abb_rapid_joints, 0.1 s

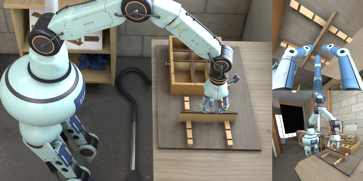R joints 3 48 75 0 51 80, 602 -31 904, 1 0 -100, 13 -99 1, 26, tips 0 -21 147, 18 10 146, -18 11 147. Torso joints 303. Base. Camera 463 -1211 2189, -9 69 -72, 99 15 2
MoveAbsJ [2.8,47.9,75.1,0.1,50.8,79.6], vmax, fine, tool0;
g_MoveTo 26.0;
Set_thumb [0.0,-21.2,146.9];
Set_index [17.9,10.4,146.4];
Set_middle [-18.1,10.9,146.6];
Set_torso [303.2];
Set_base [0.0,0.0,0.0];

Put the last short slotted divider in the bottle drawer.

MoveAbsJ [2.6,48.3,75.1,-0.4,50.4,80.1], vmax, fine, tool0;
Set_thumb [0.0,-20.6,146.4];
Set_index [17.9,10.5,146.4];
Set_middle [-17.9,10.6,146.6];
